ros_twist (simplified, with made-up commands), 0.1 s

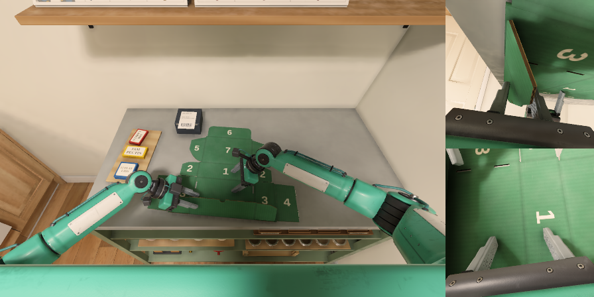R 536 -49 868, 1 52 -86, 100 -1 1, 80. L 435 102 900, -4 -80 -60, 100 -3 -2, 34. Base. Head 0 52. Camera 129 0 1593, 62 0 -78, 0 -100 0

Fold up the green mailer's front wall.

right_twist: {linear: {x: 0.005, y: -0.009, z: 0.015}, angular: {x: 0.00, y: 0.00, z: 0.00}}
right_gripper: {position: 0.081}
left_twist: {linear: {x: 0.000, y: 0.002, z: -0.007}, angular: {x: 0.03, y: 0.05, z: -0.02}}
left_gripper: {position: 0.034}
cmd_vel: {linear: {x: 0.000, y: 0.000}, angular: {z: 0.00}}
head: {pan: 0.00, tilt: 0.00}
